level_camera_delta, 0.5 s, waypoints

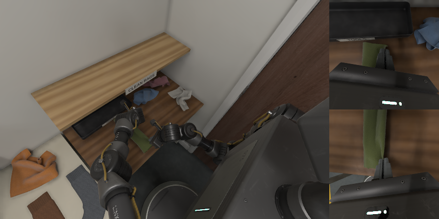R 33 821 354, -40 89 21, 46 0 89, 2. L -127 821 497, -36 80 48, 84 7 53, 2. Camera 868, 11 82 56, 99 -13 0

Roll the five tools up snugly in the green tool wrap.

R501508501500500499503 L500507501501500497499
